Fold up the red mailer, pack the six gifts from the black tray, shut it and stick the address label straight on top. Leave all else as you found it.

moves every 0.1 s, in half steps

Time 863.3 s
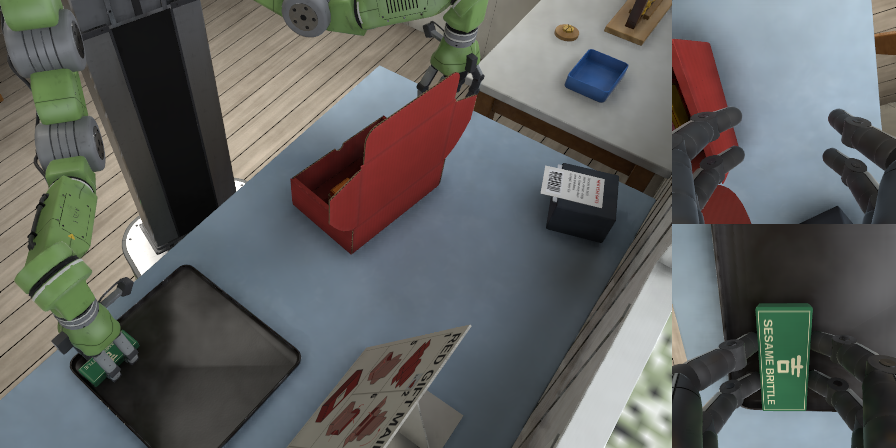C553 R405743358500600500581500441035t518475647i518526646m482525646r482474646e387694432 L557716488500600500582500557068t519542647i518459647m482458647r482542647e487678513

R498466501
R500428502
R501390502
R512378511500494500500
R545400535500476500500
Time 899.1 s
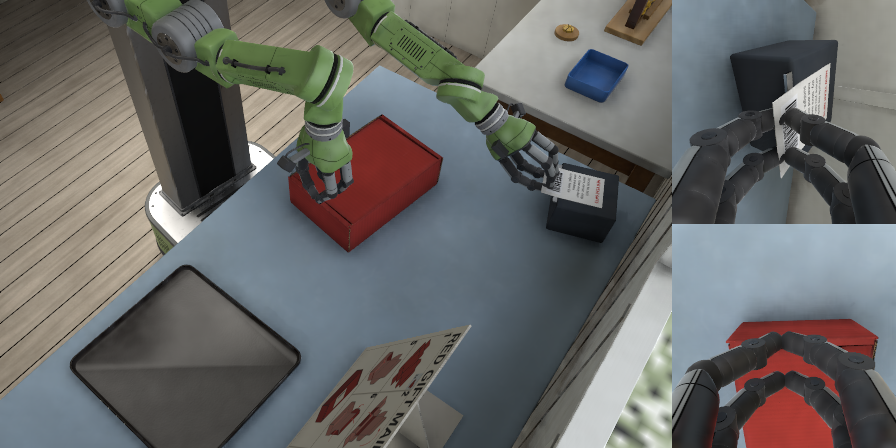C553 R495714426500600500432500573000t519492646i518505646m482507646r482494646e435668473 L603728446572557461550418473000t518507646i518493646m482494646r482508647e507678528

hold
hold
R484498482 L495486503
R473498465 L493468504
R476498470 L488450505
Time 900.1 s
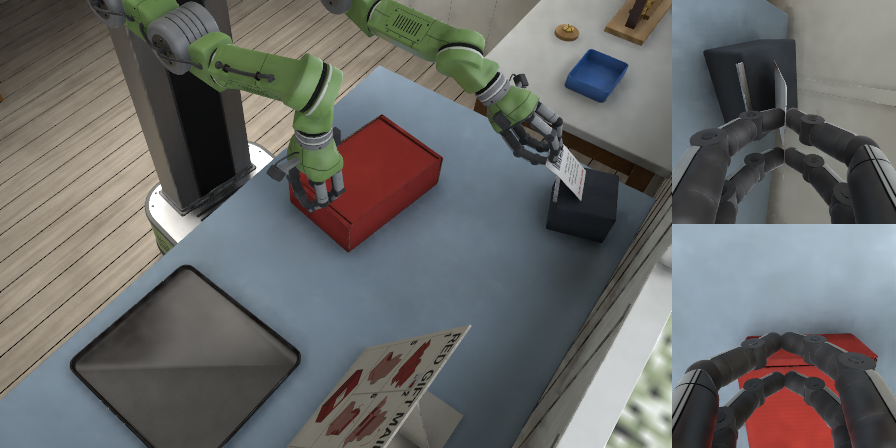C553 R491714421500600500432500573000t519492646i518505646m482506646r482493646e434667471 L599709447572557461550418473000t518507646i518494645m482495646r482507646e504677530

L462460505502508500500
L428482507502512500500
L394492512501518502500
L371492514500520502500
L360492516500524502500
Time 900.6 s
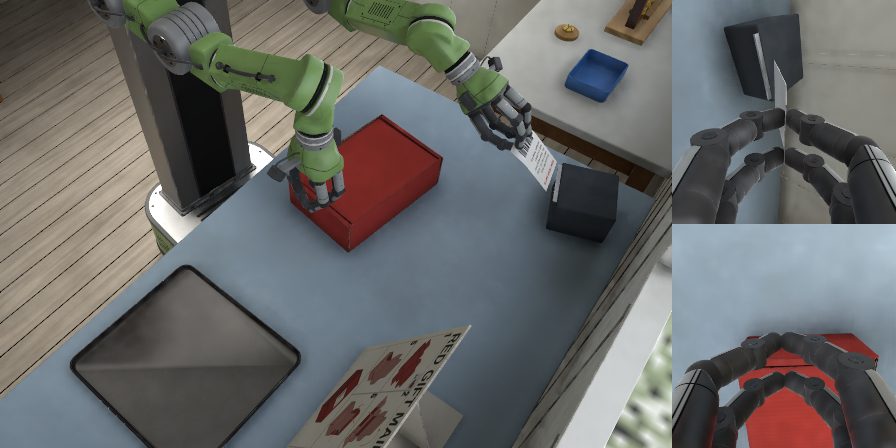C553 R491714421500600500432500573000t519492646i518505646m482506646r482493646e434667471 L580704449567558453548419467000t518507646i518494646m482495646r482507646e493684539

L357494515500526500500
Ri500497498 L359494513500528500500
Rm500497498 L359498513500528500500
L357502513500528500500e445512565
L357506513500526500500e449508566
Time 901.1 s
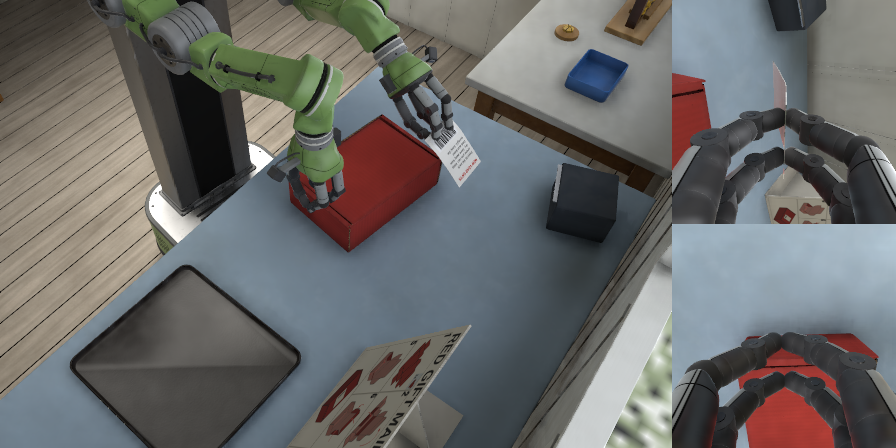C553 R491714421500600500432500573000t519492646i518505646m482507646r482494646e434667471 L543703453554558439538419456000t518507646i518494646m482495646r482507646e476690556

R498498501 L363514512500522500500e458510564
L374524513498520500500e467512560
L395526510498514500500e478510548
L418526509500508502500e487506536
Ri500496499 L445534514500504502500e490506533
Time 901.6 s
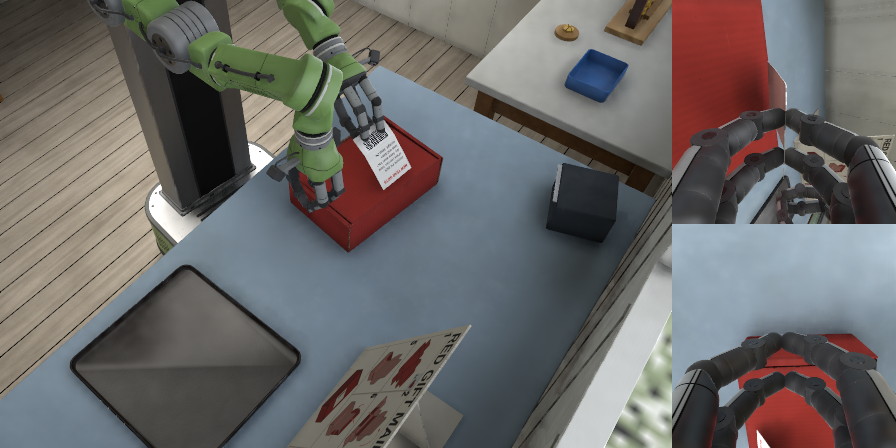C553 R491714421500600500432500573000t519492646i518505646m482507646r482494646e434667471 L514708456546557432531418452000t518507646i518494646m482495646r482507646e468692571

L467540517e493506531
L479542518
L484538517
L488534516
L491528510
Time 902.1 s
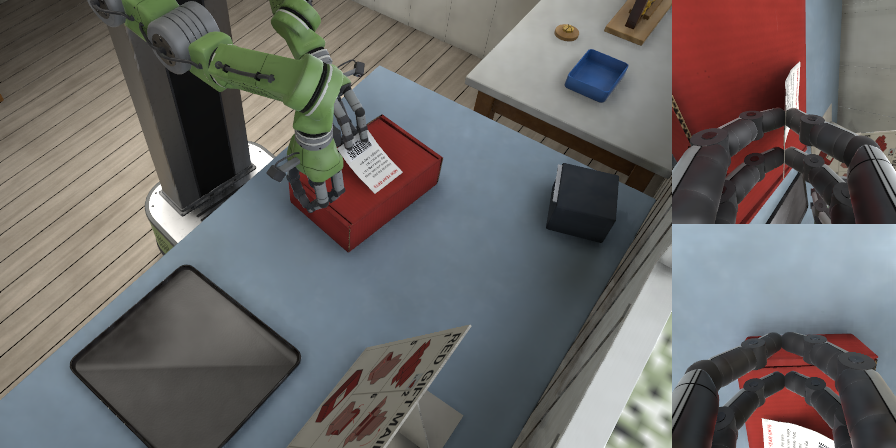C553 R491714421500600500432500573000t519492646i518505646m482507646r482494646e434667471 L508717460545557432532418452000t518507646i518494646m482495646r482507646e467694577

L492520506
L495514505
hold
Lt500493496i500507497r500488494
hold
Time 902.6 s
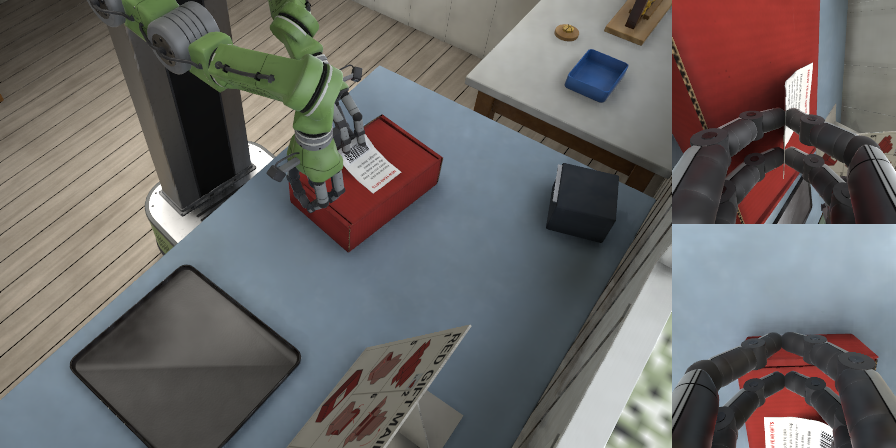C553 R491714421500600500432500573000t519492646i518505646m482507646r482494646e434667471 L507721460545557432531418452000t518506646i518494646m482495646r482507646e467694579

hold
hold
R520502519 Lt500491496i500510496m500511495r500485493
R544506539 Lt500484492i500520490m500521489r500476486
R570510560 Lt500480488i500526484m500527483r500469480
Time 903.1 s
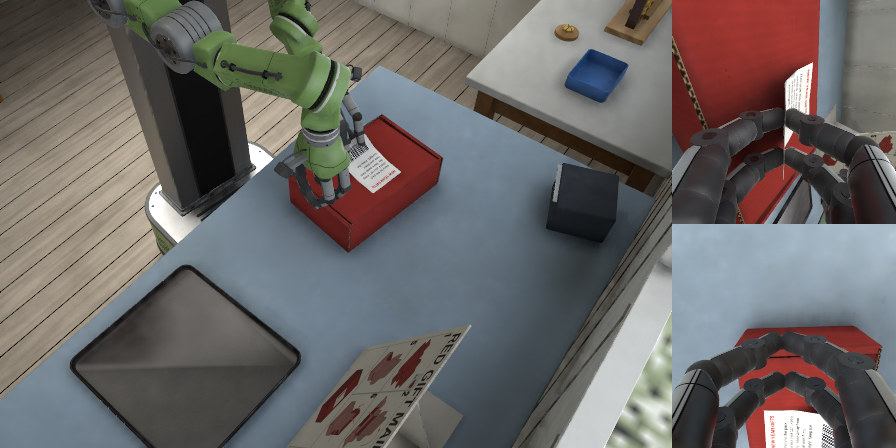C553 R495715424500600500432500573000t519492646i518505646m482507646r482494646e437667472 L507721460545558432531418452000t518506645i518494646m482495646r482506646e467694579

R584510571 Lm500528483
R592512578 Li500526484
R590514577
R575524565
R554534548 Lt500485492i500520489m500521488r500477486
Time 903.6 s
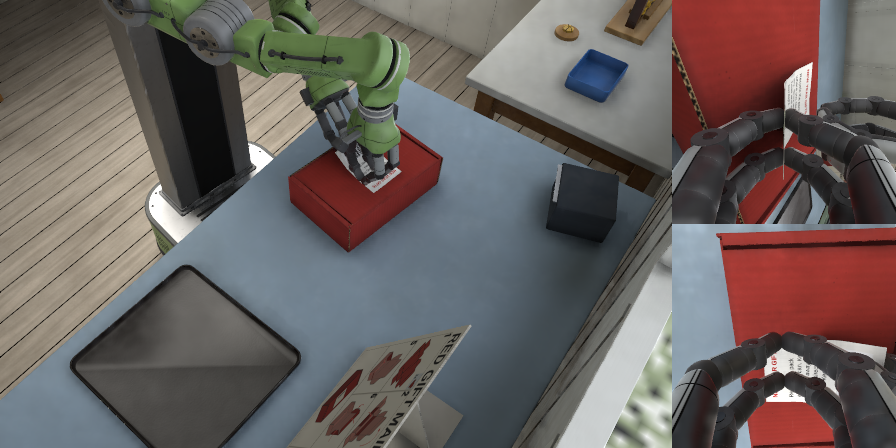C553 R517719442499600500432499573000t519492646i518505646m482507646r482494645e450666477 L508721460545558432532418452000t518505645i518495645m482495646r482505646e467694579

R529538525 L498498500t500495498i500507497m500508497r500492496
R510534511 L498496500t500501500i500499500m500499500r500501500
R500522502 Lt500501500i500499500r500501500
R496514501t500506498i500491496m500491497r500508497 L498496501t500502500i500499500m500498500r500501500
Rt500514493i500480488m500479489r500520489 L498496500t500502499i500499499m500498499r500502499
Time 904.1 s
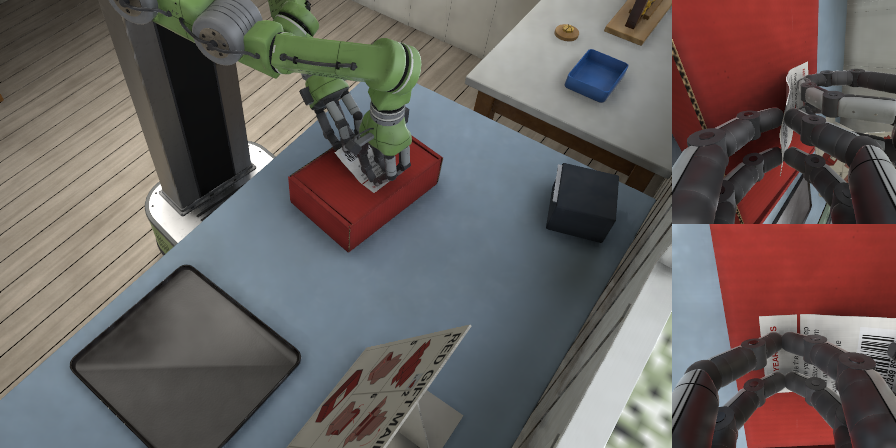C553 R522725445500600499432501573000t519493646i518505646m482507645r482494645e452668478 L508720460545557432531418452000t518507646i518492646m482493646r482508646e467694579

Rt500521488i500470480m500469480r500530481 L498494500t500506500i500495500m500493500r500506500
Rm500469481r500530481 Lt500507501i500492500m500490500r500507500
Li500494501m500491500r500506501
Ri500471482r500530482 L498498501m500493500
R493512502502500500500t500500502i500501502m500500502r500500502 Lt500501500
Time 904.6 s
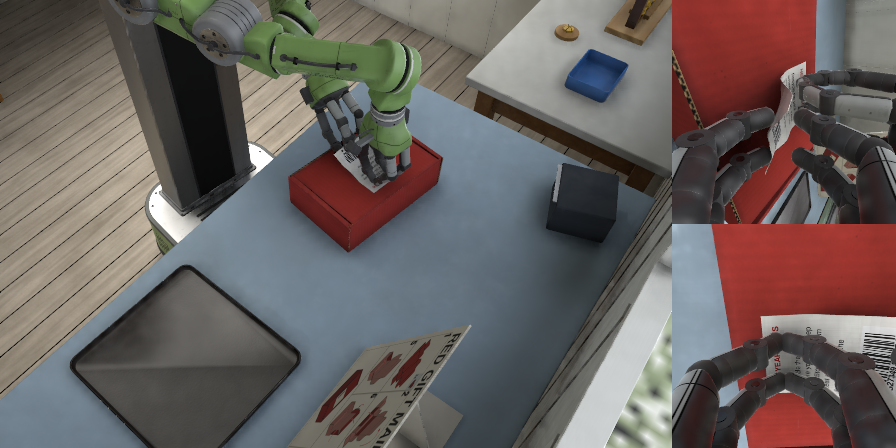C553 R522725445500600499432501573000t519494645i518504645m482505645r482496645e452668478 L508720460545557432531418452014t518515646i518484647m482482647r482515647e467694578

L495498503t500501500m500498499
Rt500501501i500500501m500499501 L492496506m500500499
Rt500505498i500491496m500491496r500509496 L492498506m500501499
Rt500513493i500479489m500479489r500521489 L492498508m500502499
Rt500520488i500469480m500469480r500531480 L490498508m500502499
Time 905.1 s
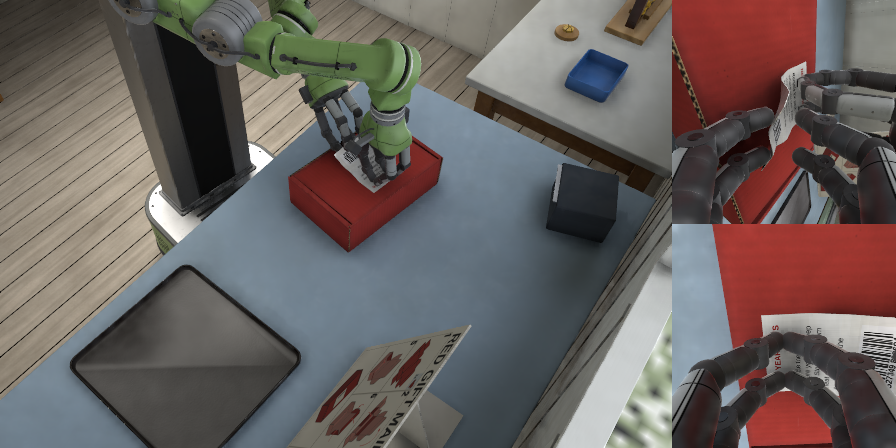C553 R522724445501600500432501573000t519494646i518505646m482506646r482495646e452668478 L507720461545557432531418452015t518516646i518484647m482481647r482515647e467694579

Rt500520488i500469480m500469480 L492496508m500503499
L492498506
hold
L493498504
hold
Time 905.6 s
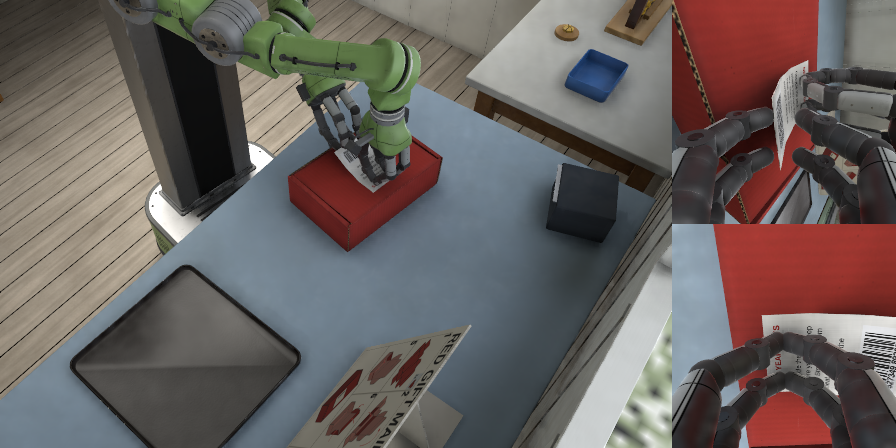C553 R522725445501600499432501573000t519495645i518504646m482505646r482496646e452668478 L506719462545557432531418452015t518516646i518484647m482484646r482515647e467694581

L498498501m500500501
L497498503
L495498505
L492500506
L490498508
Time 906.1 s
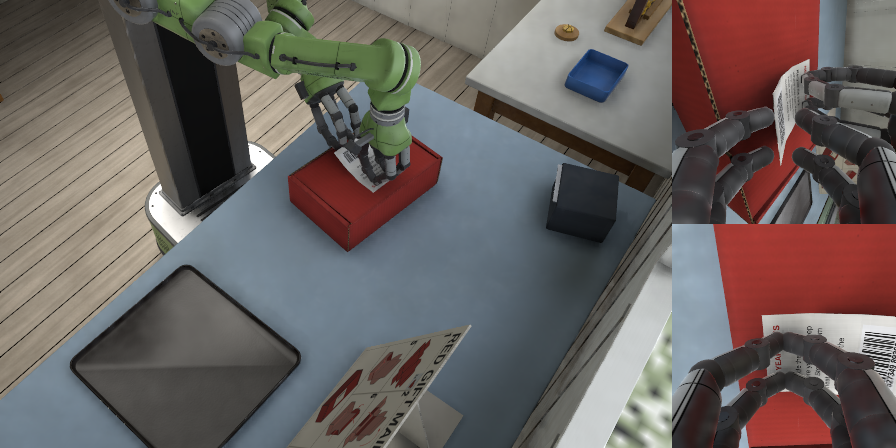C553 R522725445501600500432501573000t519495645i518504646m482505646r482496646e452668478 L505719463545557432531418452015t518516646i518484647m482484647r482515647e466694582

L489498510
L489496512
L489498512
L492498508
hold
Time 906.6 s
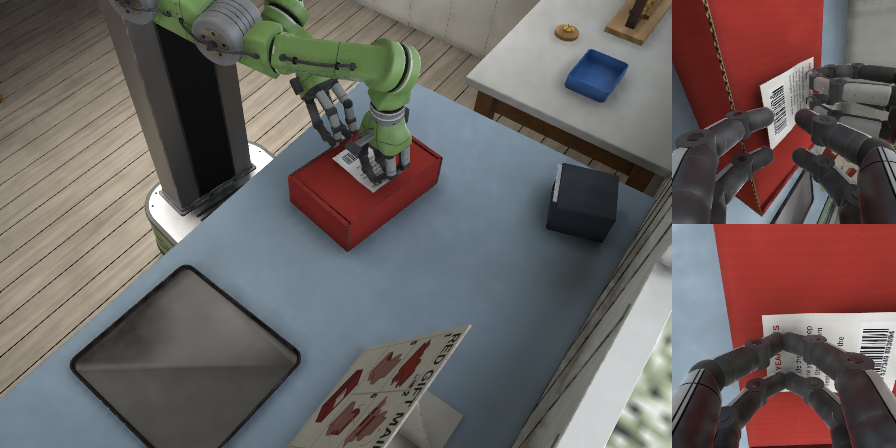C553 R522725445501600500432501573000t519495645i518504646m482505646r482496646e452668478 L502719466545557432531418452015t518516646i518484647m482484647r482515647e466693585

hold
hold
hold
hold
L499500498
hold
